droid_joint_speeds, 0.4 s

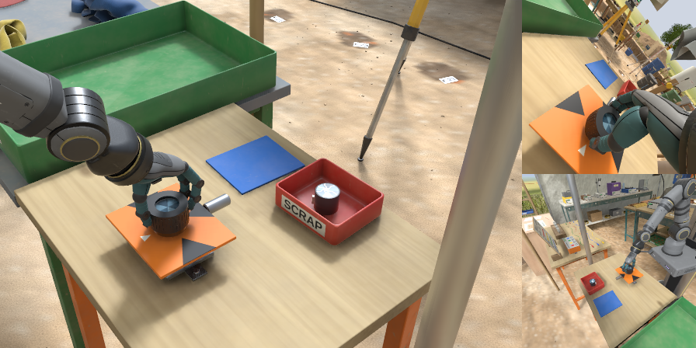R joints 9 10 19 128 20 8 -29, 464 94 74, -1 0 -100, 95 32 -1, 49, tips 13 9 105, 18 71 105, 3 72 105. Torso joints 512. Base. Camera 332 -521 616, 32 72 -61, 92 -40 1

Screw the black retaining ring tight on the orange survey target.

[-1.97, 0.09, -1.82, -0.01, -1.55, 0.10, 2.37, 0.58, -0.001, -0.011, 0.005, 0.000, 0.005, 0.002, 0.002, 0.004, 0.002, 0.000, 0.000, 0.000, 0.000]
